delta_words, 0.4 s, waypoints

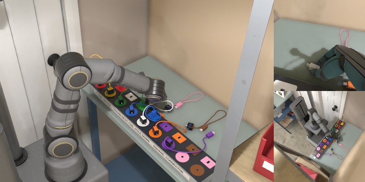R 61 962 1074, -49 78 38, 83 29 47, 2, tips 13 28 104, 13 49 105, 5 37 57. Base. Camera 1838, 1 65 76, 100 -1 0

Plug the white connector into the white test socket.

R up 109 close 2t500504499i500497499m500500500 B500500500
